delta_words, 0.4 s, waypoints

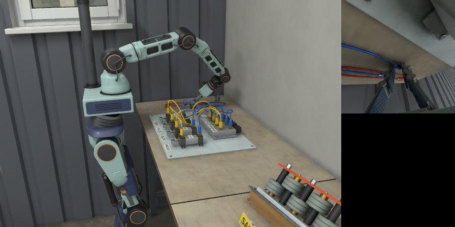R 102 581 1801, -65 70 31, -43 0 -90, 20. Base. Camera 1454, -1 33 94, 100 3 0

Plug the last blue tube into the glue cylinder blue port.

R up 11 away 1 ccw 1 tipright 1 open 8 B500500500
